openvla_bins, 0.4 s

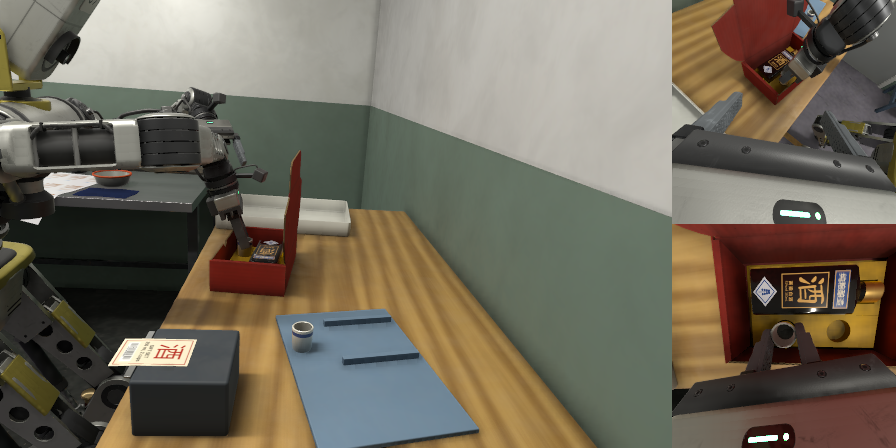R -204 36 1055, 27 90 35, 19 30 -93, 31. L -284 -153 1157, 39 81 -44, -83 10 -55, 110. Base. Camera 411, 7 -95 -29

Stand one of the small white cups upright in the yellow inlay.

127 139 131 128 128 128 49 128 128 128 128 128 128 255 128 128 128
